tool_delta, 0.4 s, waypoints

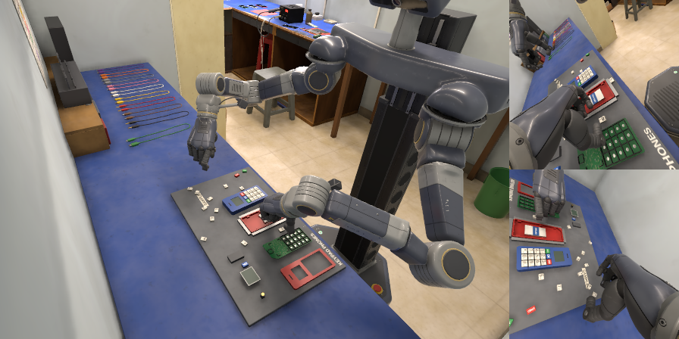R -115 567 752, 0 100 0, -14 0 -99, 28, tips 16 17 107, 16 77 108, 6 44 74, -10 40 66, -22 39 60. L 97 635 577, 4 100 2, 53 -1 -85, 20, tips 17 -23 107, 17 -70 107, 6 -44 70, -10 -41 62, -22 -39 55. Base. Camera 673, 3 61 79, 100 -4 0

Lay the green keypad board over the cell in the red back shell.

R500500500500500500499t500500500i500500500m500500500r500500500l501500500 L498551510500495499501t500500500i500500500m500500504r500500503l501500504
